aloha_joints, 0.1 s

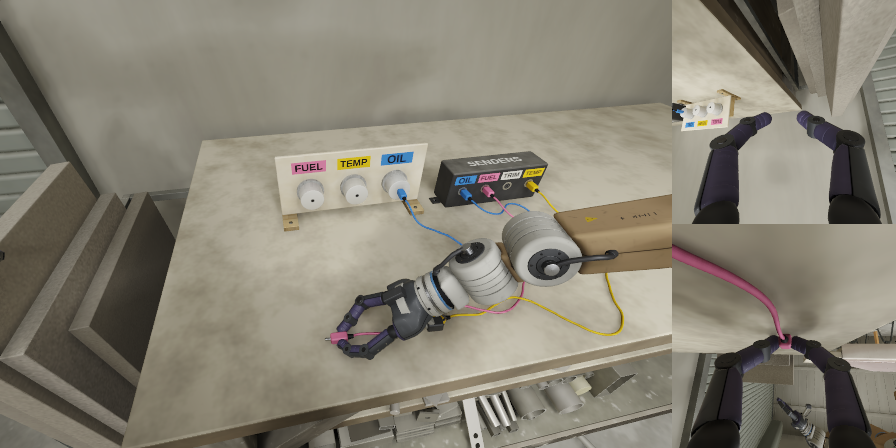R joints 89 46 -117 114 -16 3 -19, 374 -87 16, 14 75 -64, -98 18 0, 9, tips 0 -12 145, 0 14 146. L joints 109 82 -86 125 -61 -6 25, 456 362 209, 71 -27 -65, 35 94 -1, 29, tips 0 23 146, 0 -22 147. Torso joints 546. Base. Head -11 40. Camera 101 -16 490, 75 -15 -65, -20 -98 0
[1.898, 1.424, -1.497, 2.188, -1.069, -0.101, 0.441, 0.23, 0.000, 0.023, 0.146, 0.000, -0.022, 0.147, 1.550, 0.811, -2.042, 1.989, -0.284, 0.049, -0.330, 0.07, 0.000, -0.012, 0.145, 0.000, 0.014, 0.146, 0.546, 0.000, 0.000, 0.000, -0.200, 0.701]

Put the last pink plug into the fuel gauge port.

[1.899, 1.425, -1.497, 2.189, -1.070, -0.101, 0.442, 0.23, 0.000, 0.023, 0.146, 0.000, -0.023, 0.146, 1.604, 0.839, -2.007, 2.069, -0.327, -0.026, -0.222, 0.00, 0.000, 0.001, 0.139, 0.000, -0.008, 0.135, 0.546, 0.000, 0.000, 0.000, -0.200, 0.701]
